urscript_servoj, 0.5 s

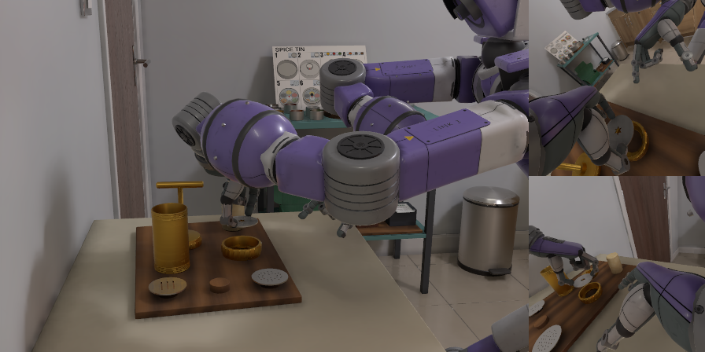R joints 123 -1 -115 131 -151 115 16, 409 89 68, 55 55 -63, 71 -71 0, 64, tips 15 -7 124, 15 100 125, 6 44 74, -10 40 67. L joints 108 39 -67 78 108 -84 -66, 551 125 73, 0 1 -100, 22 98 1, 31, tips 16 -15 112, 15 -78 113, 6 -45 63, -10 -43 56. Torso joints 308. Camera 322 1101 438, 18 -95 -27, -98 -19 0
servoj([2.1501, -0.0249, -2.0117, 2.2938, -2.6275, 2.0141, 0.2770]) # right
rq_move(86) # right
set_thumb([0.015, -0.007, 0.124]) # right
set_index([0.015, 0.100, 0.125]) # right
set_middle([0.006, 0.044, 0.074]) # right
set_ring([-0.010, 0.040, 0.067]) # right
servoj([1.8795, 0.6725, -1.1752, 1.3612, 1.8891, -1.4647, -1.1551]) # left
rq_move(172) # left
set_thumb([0.016, -0.015, 0.112]) # left
set_index([0.015, -0.078, 0.113]) # left
set_middle([0.006, -0.045, 0.063]) # left
set_ring([-0.010, -0.043, 0.056]) # left
set_torso([0.308])

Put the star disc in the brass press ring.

servoj([2.1493, -0.0249, -2.0125, 2.2931, -2.6280, 2.0132, 0.2772]) # right
set_ring([-0.010, 0.040, 0.066]) # right
servoj([1.8547, 0.6640, -1.2073, 1.3299, 1.8912, -1.4305, -1.1969]) # left
rq_move(213) # left
set_thumb([0.016, -0.022, 0.111]) # left
set_index([0.016, -0.071, 0.111]) # left
set_middle([0.006, -0.045, 0.062]) # left
set_ring([-0.010, -0.044, 0.055]) # left
